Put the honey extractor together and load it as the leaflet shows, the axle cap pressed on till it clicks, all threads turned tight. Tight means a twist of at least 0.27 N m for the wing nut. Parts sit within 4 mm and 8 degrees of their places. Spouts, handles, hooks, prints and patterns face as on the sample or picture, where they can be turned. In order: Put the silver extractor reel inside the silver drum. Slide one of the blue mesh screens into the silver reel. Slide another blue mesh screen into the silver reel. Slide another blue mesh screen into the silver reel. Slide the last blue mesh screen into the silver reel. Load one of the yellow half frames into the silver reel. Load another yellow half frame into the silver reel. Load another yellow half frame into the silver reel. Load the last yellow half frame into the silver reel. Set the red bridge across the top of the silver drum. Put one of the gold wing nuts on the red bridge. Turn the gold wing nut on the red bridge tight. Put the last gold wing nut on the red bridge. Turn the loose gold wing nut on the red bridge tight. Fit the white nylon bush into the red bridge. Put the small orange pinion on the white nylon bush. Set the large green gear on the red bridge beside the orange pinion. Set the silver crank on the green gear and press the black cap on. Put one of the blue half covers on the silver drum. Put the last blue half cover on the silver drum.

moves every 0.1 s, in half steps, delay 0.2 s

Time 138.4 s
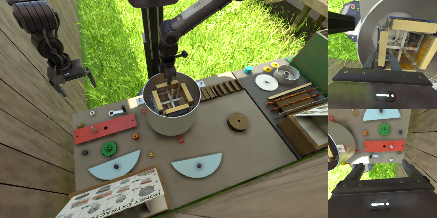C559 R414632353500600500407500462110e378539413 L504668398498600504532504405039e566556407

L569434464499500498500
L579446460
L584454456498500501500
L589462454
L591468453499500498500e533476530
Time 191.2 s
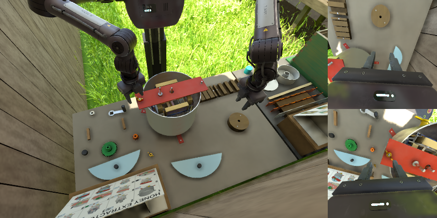C559 R466658361500600500574500568058e405563394 L587658351500600500531500405039e591566423

B515509517
B525515527
B531519534
B534520536
B531519534
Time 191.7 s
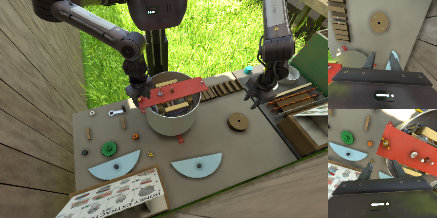C559 R475658355500600500571500571058e414563385 L596657351501600500536500407039e598566422

B525515527
B516510518
hold
hold
hold
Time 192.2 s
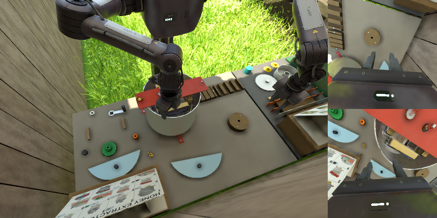C559 R505658341499600500562500579058e437563365 L626658350500600500546501411039e617565423

hold
R506502498500500500500
hold
R501500502
hold
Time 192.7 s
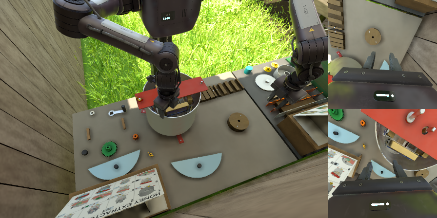C559 R503658342500600500562500578058e437563365 L624658351500600500546500411039e616566422

hold
hold
R487508488500508500500
R477520470500518500500
R470534456500530500500
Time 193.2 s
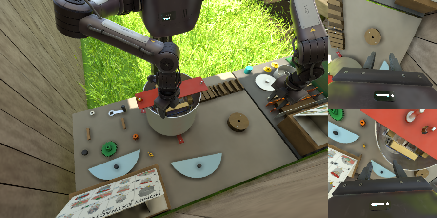C559 R503658341500600500562500578058e437563365 L624658351500600500546500411039e617566422

R461546446500540500500
R456558444500548500500
R456566449499554498500
R458574454497556499500
R459578462498558501500
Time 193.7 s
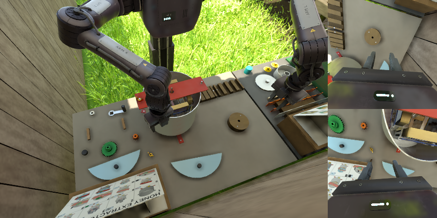C559 R493671327500600501586500551058e436570364 L625658351500600500546500411039e617566422

R464582469498558501500
R469584476500558500500
R472588483500558500500
R475592486498558501500
R481592490497554499500
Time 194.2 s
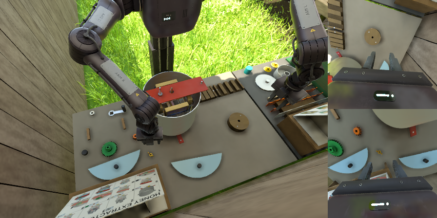C559 R483694318500600501600500496058e436585362 L624658351500600500546500411039e617566422

R485590495497550499500
R490578497498542501500
R496564500500530500500
R498542501500520500500
R499522503498512501500
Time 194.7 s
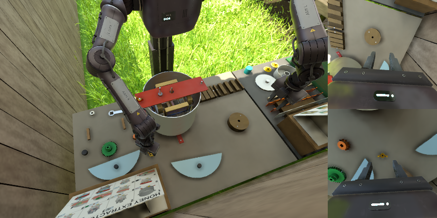C559 R479717315500600500589500454058e442603364 L624658351500600500546500411039e617566422

R499508503
hold
hold
hold
R500512504
R502528506500498500500
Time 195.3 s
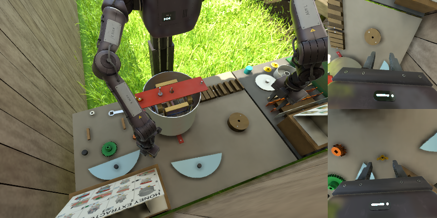C559 R479724315500600500583500445058e446608365 L624658351500600500546500411039e617566422

R503534507
R502532506
R500528504
R499520503
R499508503
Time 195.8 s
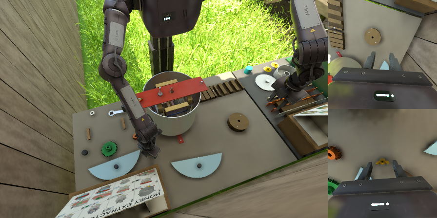C559 R480731316500600500584500446058e451613366 L625658351500600500546500411039e617566422

hold
hold
hold
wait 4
R498496505500500500460
R498496505500500500460
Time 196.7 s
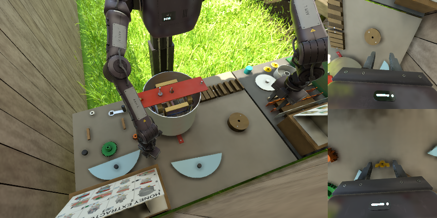C559 R480734316500600500584500446058e453616367 L625658351500600500546500411039e617566422

R499498503500500500460
R500498504
hold
hold
hold
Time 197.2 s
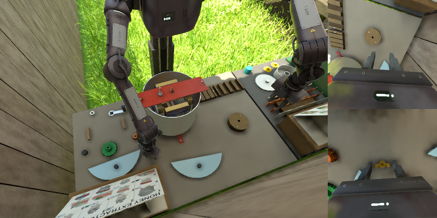C559 R480734316500600500584500446058e453616367 L625658351500600500546500411039e617566422

R497498503499500498460
R497498503499500498460
hold
hold
hold
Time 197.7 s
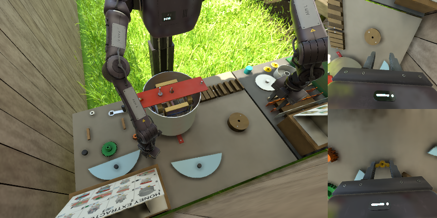C559 R479734316500600500584500446038e452615367 L625658351500600500546500411039e617566422

hold
hold
hold
R500498504
hold
R501498504
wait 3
R498472505500490500500e493476488
R498444505500478500500
R500418504500466500500
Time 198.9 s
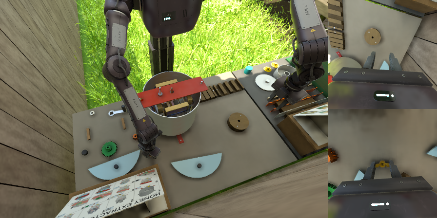C559 R480734316500600500584500446038e453616367 L625658351500600500546500411039e617566422

R506402509500454500500
R512392513500446500500
R516392517501444502500
R521394520501440502500
R527396524503438501500
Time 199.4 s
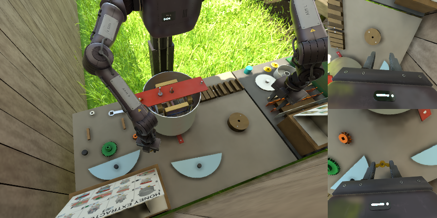C559 R482712317501600499598499479038e440597363 L624658351500600500546500411039e617566422

R533400528502438499500
R536404531500436500500e509432501
R540410536500436500500e512440502
R544414541502436499500e514450503
R548420545501436502500e523448504
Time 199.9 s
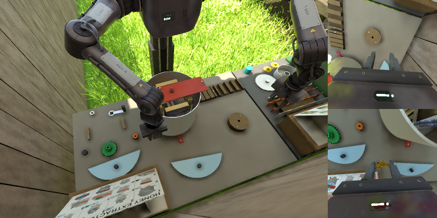C559 R490684324500600499592500538038e436577362 L624658351500600501546500411039e617566422

R552426548501436502500
R555432551500436500500
R555438556502436499500
R557444561502436499500
R560450564500436500500
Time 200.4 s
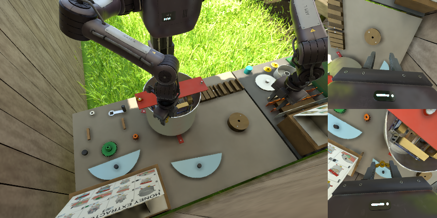C559 R504662336500600499552501585038e441563364 L625658351500600501546500411039e617566422

R562458570500436500500
R566464573500438500500e558468509
R567472577500438500500e563470512
R567480581502436499500
R564490584502436499500
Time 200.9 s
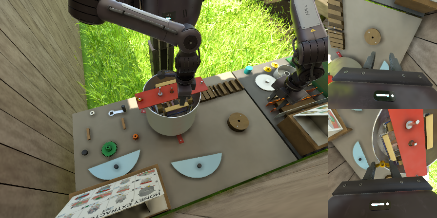C559 R521649354500600500492500600038e452552367 L625658351500600500546500411039e617566422

R562498585500438500500
R559510588499440498500
R555520590499442498500
R549532584502448499500
R539544575502454499500
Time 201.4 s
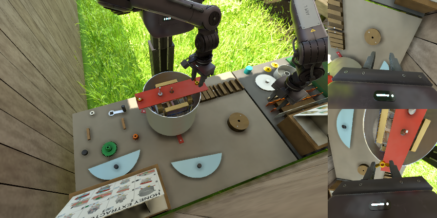C559 R540648377500600500436500577038e471548371 L625658351500600500546500411039e617566422

R526546554500462500500
R513542532499474498500
R503532514499486498500
R498520505
R496508501
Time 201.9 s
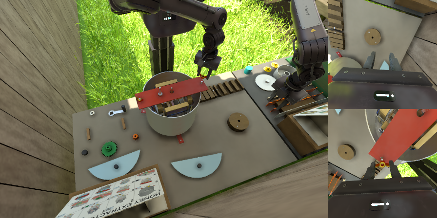C559 R550659394500600500411500546038e487553375 L625658351500600500546500411039e617566422

hold
hold
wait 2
R496498500
R495500498
hold
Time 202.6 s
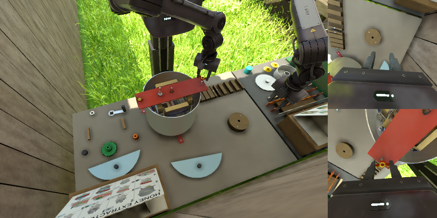C559 R550662395500600500410500544038e488554374 L625658351500600500546500411039e617566422

hold
hold
R498500501
R498504501
R498506501502500499500
R498508501
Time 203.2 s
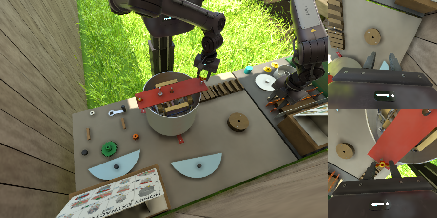C559 R550662394500600500410500544038e488554374 L625658351500600500546500411039e617566422

R498508501
R499508503
R499508503
R496508501
R496508501
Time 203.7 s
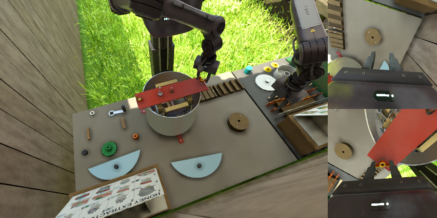C559 R550665394500600500410500544038e489556374 L625658351500600500546500411039e617566422

R496510501
R498510501
R498508501
R496508501
R496498501
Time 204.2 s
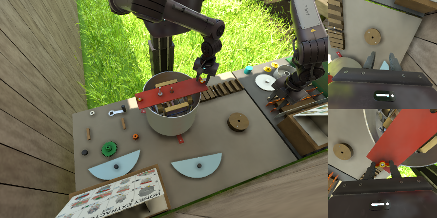C559 R550668394500600500410500544038e490558374 L625658351500600500546500411039e617566422

hold
hold
hold
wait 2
R498500501
R498502501500508500500
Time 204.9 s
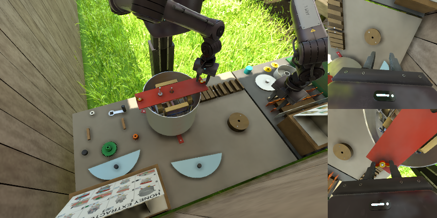C559 R550668394500600500410500544038e490558374 L625658351500600500546500411039e617566422

R498502501500542500500
R498502501500580500500
R498502501500598500500
R498502501500600500500
R498502501500600500500
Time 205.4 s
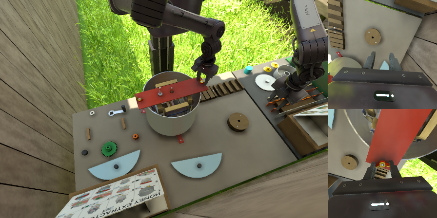C559 R550668394500600500435500576038e489561372 L625658351500600500546500411039e617566422

R498502501500602500500
R498502501500602500500
R498502501500594500500e498520494
R498502501500560500500
hold
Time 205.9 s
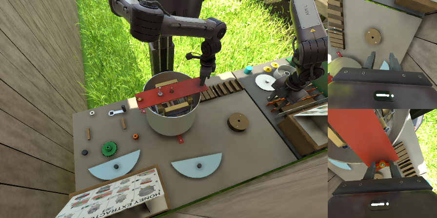C559 R550668394500600500524500597038e487570368 L625658351500600500546500411039e617566422

hold
hold
R498500501500500500513
hold
R496498501
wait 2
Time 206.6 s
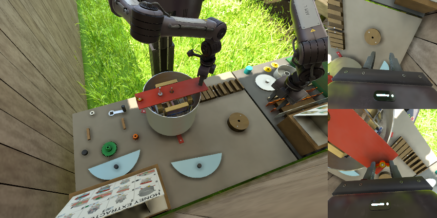C559 R550668394500600500541500591041e487571368 L625658351500600500546500411039e617566422

hold
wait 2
R517496493e517494510
R534494489
R538494509
R530496531
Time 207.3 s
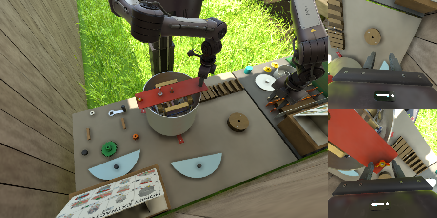C559 R551668394500600500540500591051e488570369 L625658351500600500546500411039e617566422

R498498522
R462498502
R448498504
R453500517
R467500535
